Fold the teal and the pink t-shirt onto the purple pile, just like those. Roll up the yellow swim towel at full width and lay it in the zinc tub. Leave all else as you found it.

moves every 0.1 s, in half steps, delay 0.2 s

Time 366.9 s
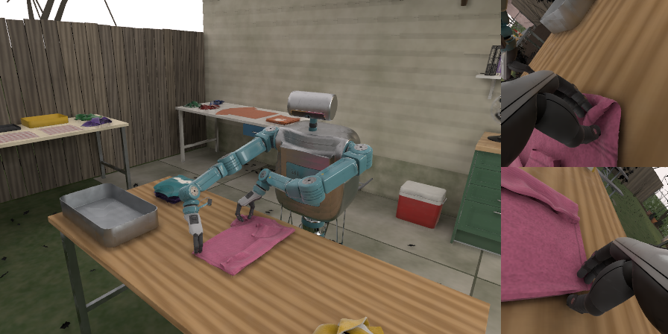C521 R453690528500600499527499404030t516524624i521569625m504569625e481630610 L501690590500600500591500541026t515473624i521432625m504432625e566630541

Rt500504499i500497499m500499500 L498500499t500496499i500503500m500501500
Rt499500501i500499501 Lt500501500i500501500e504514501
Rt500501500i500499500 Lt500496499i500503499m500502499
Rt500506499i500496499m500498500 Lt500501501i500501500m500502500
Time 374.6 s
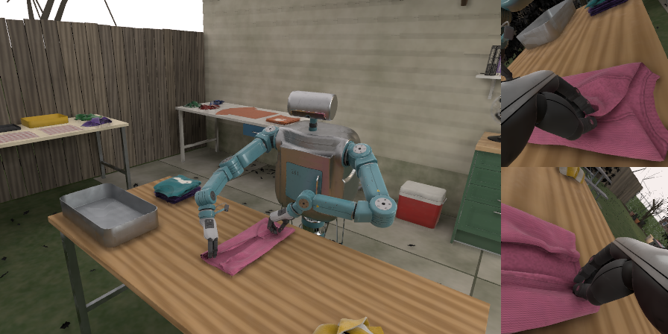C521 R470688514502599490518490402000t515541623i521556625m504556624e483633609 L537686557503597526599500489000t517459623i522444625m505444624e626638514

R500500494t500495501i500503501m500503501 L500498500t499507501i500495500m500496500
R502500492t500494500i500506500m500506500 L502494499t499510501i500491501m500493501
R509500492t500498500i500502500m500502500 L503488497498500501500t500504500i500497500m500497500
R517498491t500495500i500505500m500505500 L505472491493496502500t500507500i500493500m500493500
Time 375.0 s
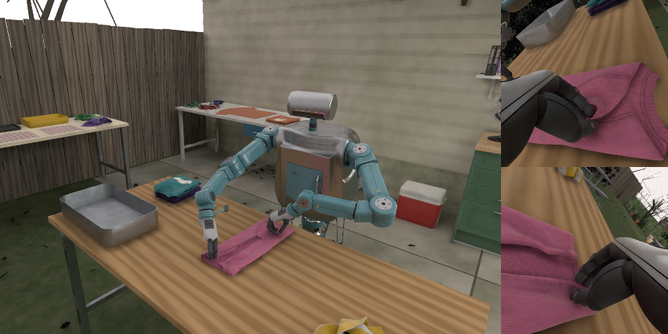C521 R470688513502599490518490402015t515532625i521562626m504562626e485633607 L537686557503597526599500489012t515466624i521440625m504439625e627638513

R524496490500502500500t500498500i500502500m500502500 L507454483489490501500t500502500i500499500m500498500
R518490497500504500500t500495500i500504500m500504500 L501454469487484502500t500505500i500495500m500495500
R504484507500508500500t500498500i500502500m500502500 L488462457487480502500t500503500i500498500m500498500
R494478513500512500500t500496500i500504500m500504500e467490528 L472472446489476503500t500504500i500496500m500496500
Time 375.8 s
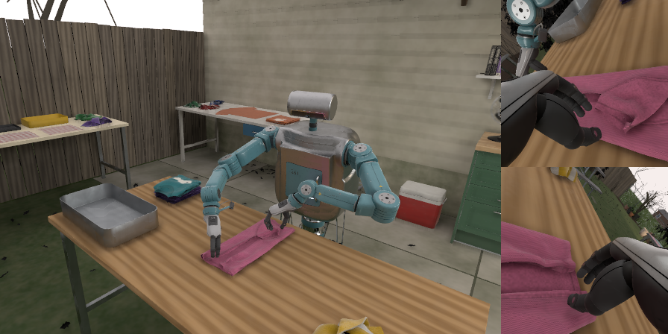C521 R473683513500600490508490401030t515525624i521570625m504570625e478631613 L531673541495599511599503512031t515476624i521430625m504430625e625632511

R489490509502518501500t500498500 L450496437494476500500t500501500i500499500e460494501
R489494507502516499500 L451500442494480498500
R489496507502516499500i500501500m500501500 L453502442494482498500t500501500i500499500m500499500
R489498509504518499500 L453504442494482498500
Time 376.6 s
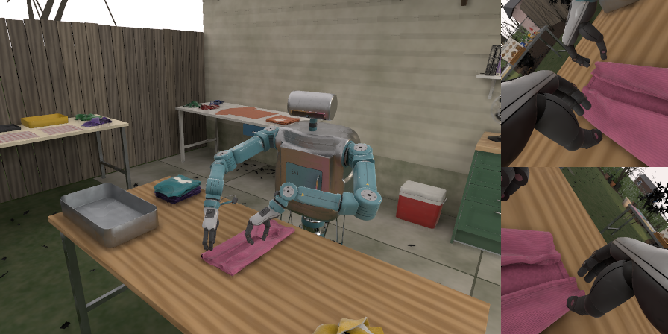C521 R468679518499600494481494402036t515522624i521572625m504573626e475628617 L510673514495600501591504542036t515478624i521428625m504427625e606630513

R490498505504516499500 L449518445499488498500t501501500
R493500504504516499500 L452520450499490496500e441490522
R493500502504514499500 L458518458499492496500e445488523
R495500503504510499500 L467514469
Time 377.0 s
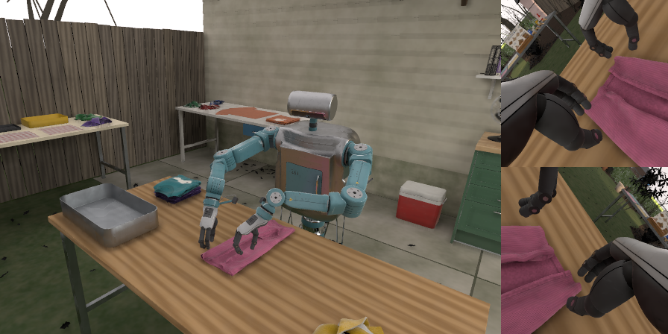C521 R466678519499600498470498405036t515521624i521572625m504573626e475627616 L500676503498600500586502551037t515479624i521428625m504427625e593629518

R495500503502506499500 L479512479500498500500
L489506488
L497502497500498500500
hold
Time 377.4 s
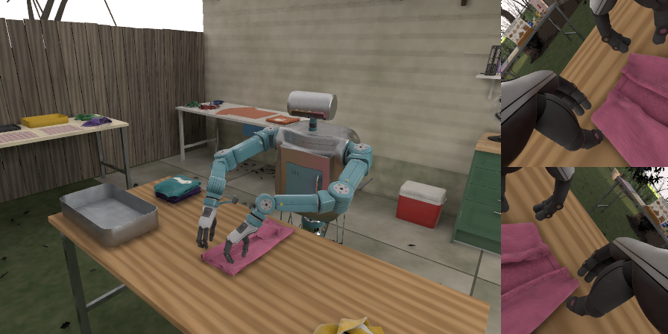C521 R465678520500600500464500407036t515521624i521573625m504573626e475627615 L494679497500600500585500553037t515479624i521428625m504427625e586628521

hold
L500500500
R499502498 L499502498
R497504495500502500500 L495504496
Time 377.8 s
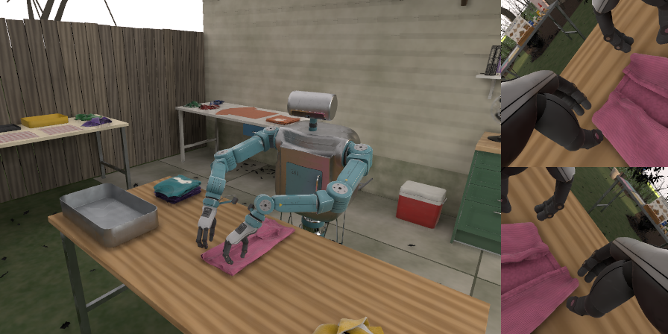C521 R465678520500600500464500407036t515521624i521573625m504573626e475627615 L493679497500600500584500554037t515479624i521428625m504427625e586628521

R495508488 L491510495
R494514484502502501500 L486516492500498500500
R492520483t501500500i500499500m500499500 L486520490501498498500t500498500i500501500m500501500
R494524484502502501500 L486522492501498498500t500494499i500504499m500502499
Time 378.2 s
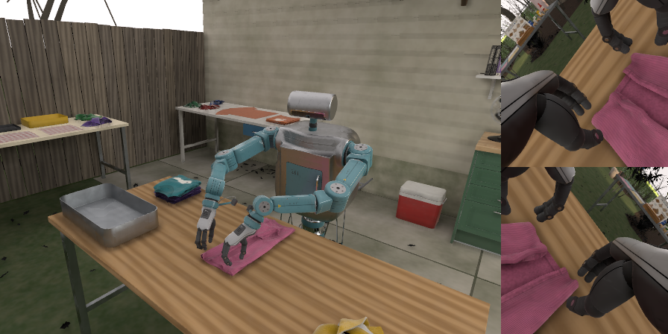C521 R464680518500600501462501407036t515521624i521573625m504573626e478627613 L492681495500600500584500554037t515479624i521428625m504427625e583629523

R496526486 L490526493501498498500t500499500i500501500m500501500
R498528491502500499500 L493528496i500499500
R498526493 L494528498502500499500
R499524496 L496526499
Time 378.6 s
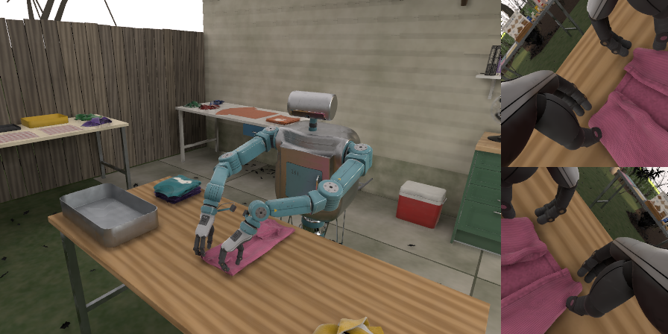C521 R463686515501600502462502408035t515521624i521572625m504572626e483629608 L489686494502600501583498555033t515477624i521429625m504428625e578630527

R501520498 L498520499501500498500
R501516498502500501500 L498514499
R501510498 L498508499
L500504500t500501500
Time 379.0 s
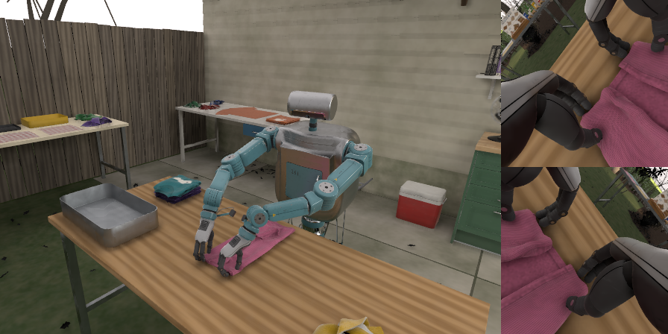C521 R463690515501600503462503408035t515521624i521572625m504572626e486630606 L489690494503600502583497555035t515478624i521428625m504428625e575631530

R500502500t500501500
L500504500
Lt500501501
Rt500503500i500498500m500498500 Lt500499501i500502500m500502500
Ri500497500 Lt500498500i500501500m500501500
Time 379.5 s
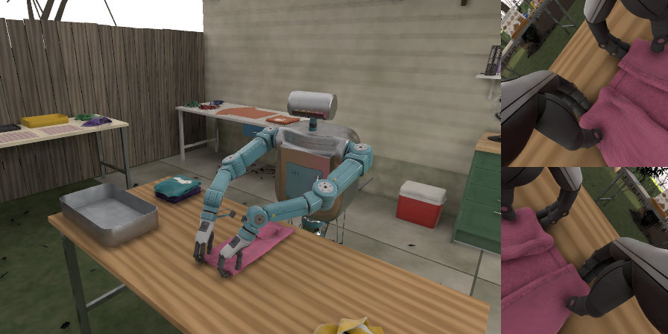C521 R463690515501600503462503408035t515521624i521572625m504572626e486630605 L489691494503600502583497555035t515478624i521428625m504428625e575631531

R500502500t500502500i500499500 Lt501493498i500505499m500503499
Rt500504499i500497499m500498499 Lt501488498i500507499m500505499
Rt501508499i500495499m500497499 Lm500504499
Lm500503500
Rt501509498i500495499m500497499 L500502500t500495499i500503500m500503500
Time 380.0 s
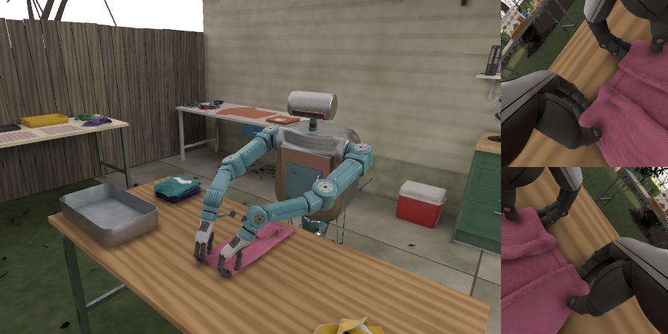C521 R463690515501600503462504408030t515524624i521568625m504569625e486630605 L489691494503600502583496555023t516471623i521434624m504433624e575631531

R500502500t500508498i500495499m500497499 L502502501t500498500i500502500
R499502502t500507498m500497499 Lt500496499i500503499m500503499
Ri500497499m500497500 Lt500498500i500502500m500502500
Rt500504499i500497499 Lt499500500i500501500
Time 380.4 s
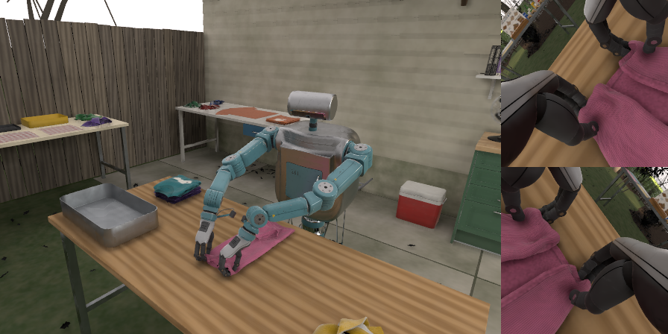C521 R463691515501600503462503408016t516533622i521562624m504565624e486630606 L489691494503600502583497555015t516466623i521437624m504436624e576631530

Rt500503500i500498500m500498500 Lt500502501i500499501
R500500500t500503500i500498500m500498500 Lt500498500i500502500m500502500
Rt500503500i500498500m500498500 L502502501
R499500502t500504500i500497500m500497500 Lt500495499i500504499m500503500
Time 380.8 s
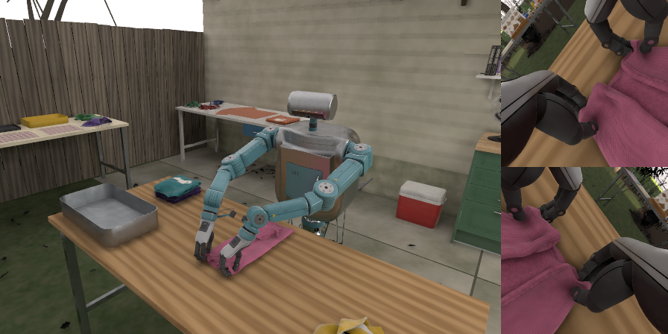C521 R463691515501600503462503408010t516536622i521560624m504563624e485630606 L489691494503600502583497555012t516465623i521438624m504438624e576631530

L502502501t500494498i500504499m500503499
Rt500504499i499497500m500497500
R500502500i499497499m500497500 Lm500502500
Rt499501500i500498500m500498500 Lt500499500i500501500m500501500
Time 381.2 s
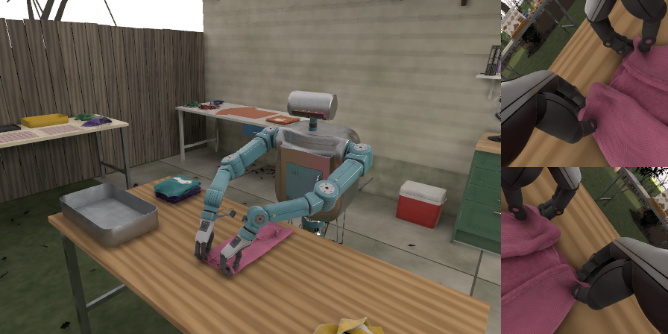C521 R463690515501600503462503408005t516539622i521558624m504560624e485631607 L490691494503600502583497555005t516461622i521442624m504441624e577631530

Rt500503499i500496499m500498499 Lt500497500i500502500
Rt500505499 Lt500496499i499503499m500502499
R501502502i500495499m500498500 L502502501i499504499
Rm500498500 Lt500495499m500502500
L502502501
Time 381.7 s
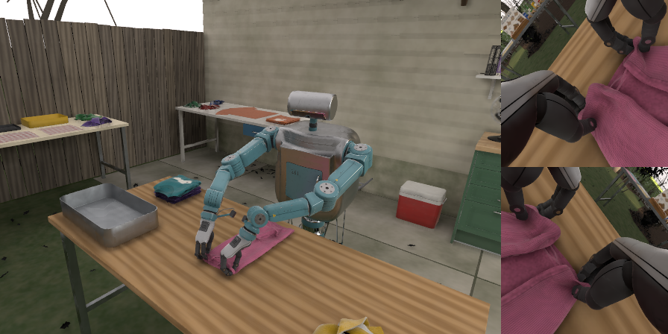C521 R463690515501600503462503408003t516539622i521557624m504558624e485631607 L490691494503600502583497555003t516460622i521442624m504442624e577631529

Rt500506498i500495498m500497499 Li500504499m500502500
R501502502 L502502501m500503499
Ri499495498 Lt501495499i500505499
L502502501
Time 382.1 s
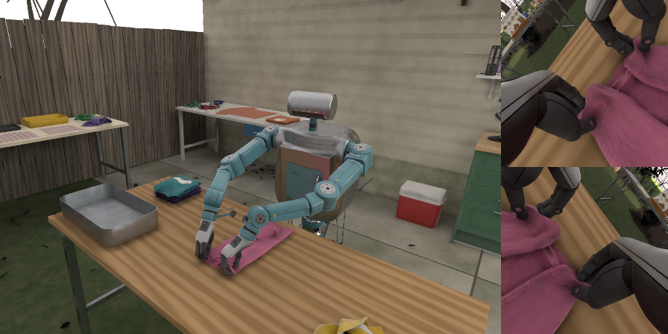C521 R463690516501600503462503408002t516539623i521557624m504556624e484631607 L490691494503600502583497555002t516459622i521442624m504442625e577632529

Lm500503499
Lt500494498i500506498
Lm500504499
hold
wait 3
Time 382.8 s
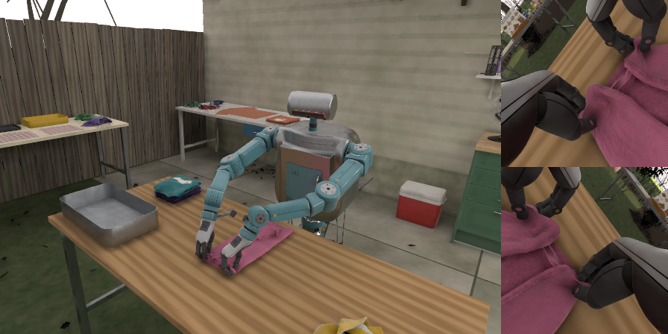C521 R463691516501600503462503408002t516540623i520557624m504556624e484631608 L490691495503600502583497555002t516459623i521442625m504443625e578632529

R501490502498500499500 L502492501499500502500
R503478505 L503480503
R506462508495500503500 L506464508496500505500i500506498
R511450512493500502500e464480531 L509450511496500507500
R516442517491500503500 L514442515496500507500e541482466
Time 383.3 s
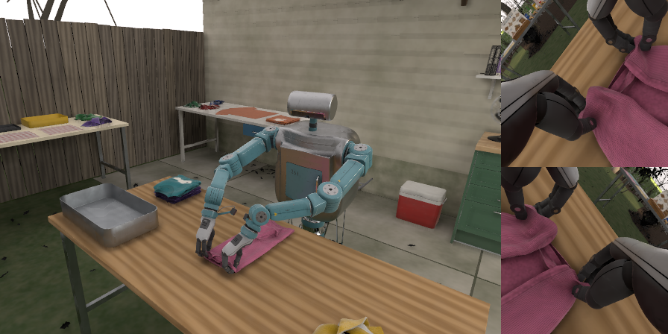C521 R464685517500600501462501408002t516540623i520557624m504556624e480630611 L491685496500600500583500555002t516460623i521443625m504443625e581631526

R517440520491500503500 L515438519496500507500e539478468
R518440524491500502500 L518438522496500507500
R520440525493500502500 L522440523496500507500
R525440528493500504500 L526440526496500507500
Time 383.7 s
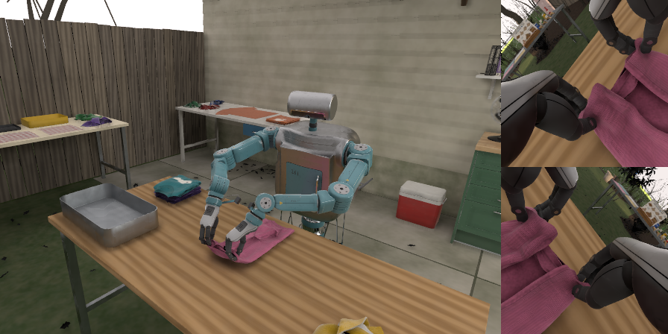C521 R467674521498600495462494408002t516540623i520557624m504556624e472626619 L494674499495600497583505555002t516460623i521443625m504443625e590628519

R528444531493500504500 L526444531496500507500
R528448533493500502500 L530448534496500507500
R529450536493500502500 L532450534496500507500
R532454539493500502500 L533454537494500507500
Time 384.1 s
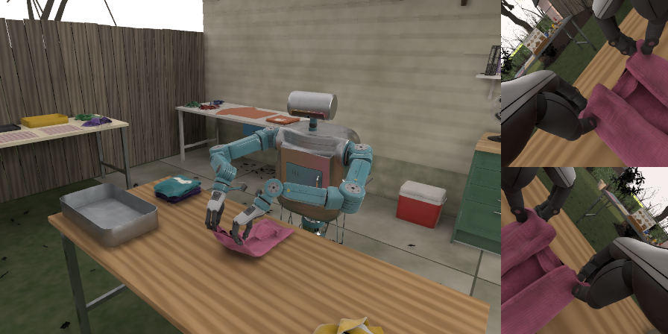C521 R473662527495599489462488408002t516540623i520557624m504556624e467623626 L499662505490599494583512555002t516460623i521443625m504443625e597625515

R534458539493500502500e482484532 L534458539496500507500e529486488
R530466538493500502500 L532466539496500505500e526486489
R530474534495500503500 L530474534497500503500
R524482526496500501500 L522482525497500503500
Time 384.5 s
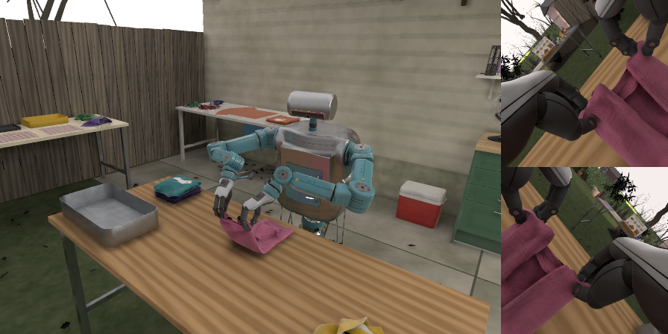C521 R480653535493598483462482409002t516540622i520557624m504556624e464620632 L506653513484598490582519554002t516460623i521443625m504443625e604623512

R516488517498500501500 L516488517t501493498
R507496511 L508496509
Li499506498
hold
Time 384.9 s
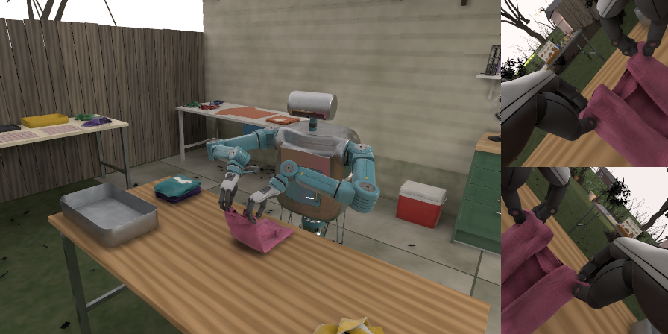C521 R483650539492598481462479410002t516540622i520557624m504556624e463620635 L510650517483598488581521554002t516460623i521443625m504443625e606623511

L500500500
Lm501504499
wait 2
B499500500
Lt500492497i500506498 B492500500
B479500500
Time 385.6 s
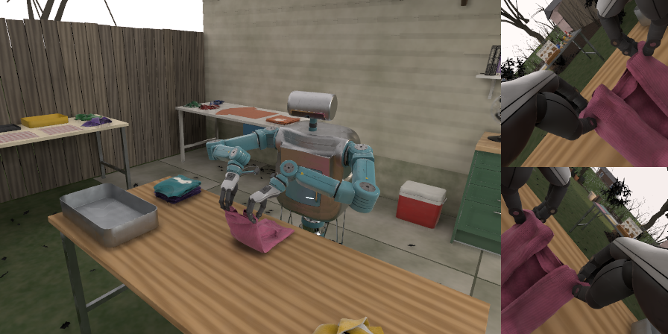C521 R483650539492598481462479410002t516540622i520557624m504556624e463620635 L510650517483598488581521554001t516460623i521443625m504444625e606623511

R503496503 B464500500
B453499500
B451499500
B457499500
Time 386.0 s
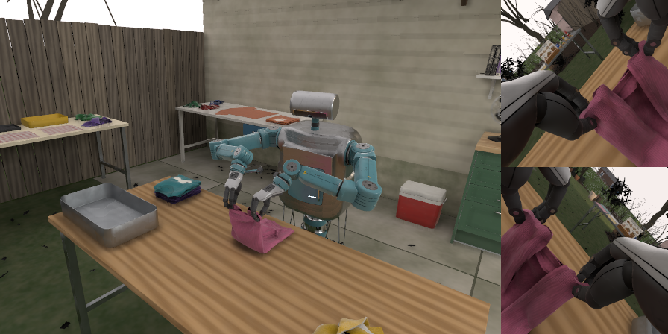C521 R490650547492598481462480410002t516540622i520557624m504556624e472620646 L517651526483598489581521554001t516460623i521443625m504444625e615622522

B469500501
B485500501
hold
hold
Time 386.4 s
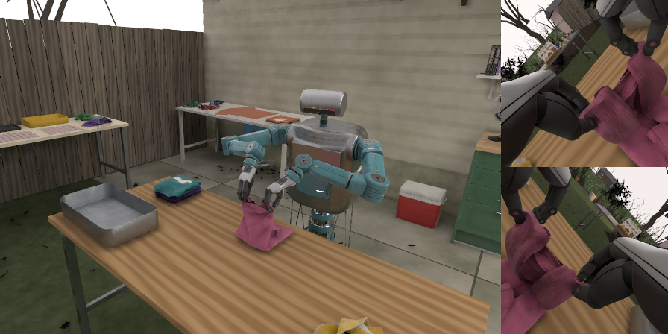C521 R502649561492598481462479410002t516540622i520557624m504556624e481620657 L528650539483598488581521554001t516460623i521443625m504444625e625623533

hold
hold
hold
hold
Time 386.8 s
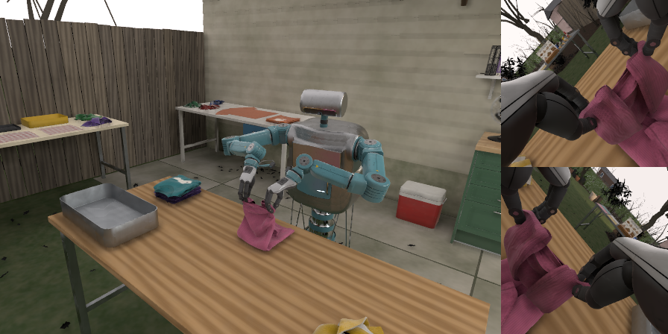C521 R501650560492598481462479410002t516540622i520557624m504556624e480620656 L528650539483598488581521554001t516460623i521443625m504444625e624623533

hold
hold
hold
hold
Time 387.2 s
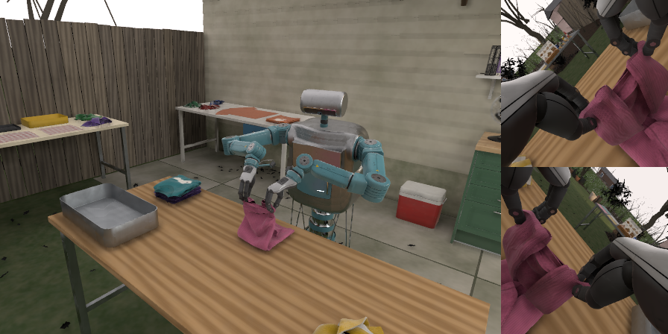C521 R501650560492598481462479410002t516540622i520557624m504556624e480620656 L528650539483598488581521554001t516460623i521443625m504444625e624623533

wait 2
R506502508 L506502508
R514506517498500501500 L516506517499500502500
R523512530495500503500 L526510526497500503500
R530518538493500502500 L532516534496500505500
R536526542493500502500 L536522540496500505500
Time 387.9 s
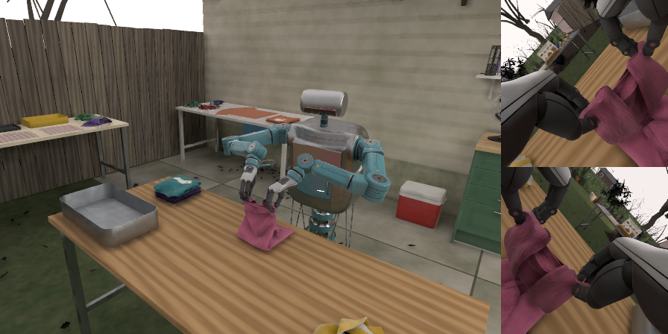C521 R503651563491598480463478410002t516540622i520557624m504556624e480621658 L530651541482598488581522554001t516460623i521443625m504444625e626624533

R535530544493500502500 L539530543496502505500
R535534544493500502500 L538534540496502507500
R534538541493500502500 L536536540496500507500e524526505
R534544539495500503500 L534542539496500505500e521528506
